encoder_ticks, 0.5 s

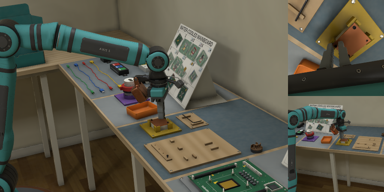R joints -40 9 100 0 71 -164, 572 437 36, 0 0 -100, 41 -91 0, 12. Camera 1596 -920 763, -59 73 -35, 79 60 -8
1587,2146,3183,2049,2858,185,12

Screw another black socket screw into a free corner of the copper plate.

1587,2148,3183,2047,2858,318,0
